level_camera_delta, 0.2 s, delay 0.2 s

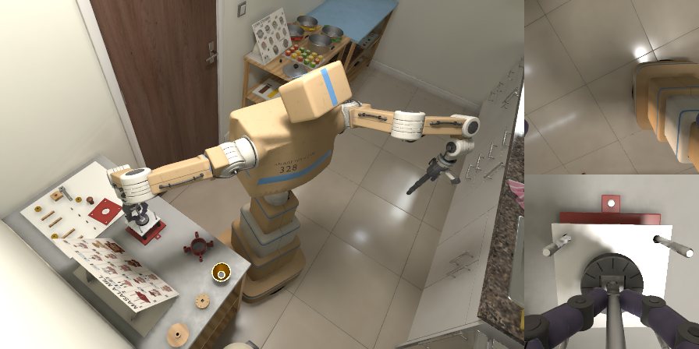R -416 1183 628, 2 100 4, 59 -5 81, 5, tips 0 -10 146, 0 12 146. L 749 902 683, 0 100 0, -86 0 -51, 126, tips 0 75 146, 0 -74 147. Base. Camera 1305, 8 79 60, 99 -10 0

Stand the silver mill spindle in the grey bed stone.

R500505500500500500495t500501499i500498499 L500500500500500500500 B500500500
